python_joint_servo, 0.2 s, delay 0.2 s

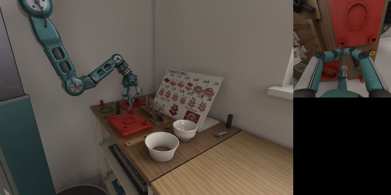R joints 22 9 111 -28 -90 -141, 414 -190 113, 0 0 -100, -38 93 0, 8, tips 0 -11 151, 12 7 152, -12 7 152. Torso joints 722. Base. Camera -310 -681 420, 84 44 -32, 46 -89 -1
arm.servo_j([0.382, 0.152, 1.939, -0.483, -1.564, -2.467])
arm.gripper.move(0.008)
arm.move_thumb(0.000, -0.011, 0.151)
arm.move_index(0.012, 0.007, 0.152)
arm.move_middle(-0.012, 0.007, 0.152)
torso.move(0.722)
base.move(0.000, 0.000, 0.000)

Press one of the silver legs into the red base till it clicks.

arm.servo_j([0.404, 0.176, 1.898, -0.450, -1.579, -2.481])
arm.gripper.move(0.040)
arm.move_thumb(0.000, 0.021, 0.126)
arm.move_index(-0.028, -0.016, 0.112)
arm.move_middle(0.028, -0.016, 0.112)
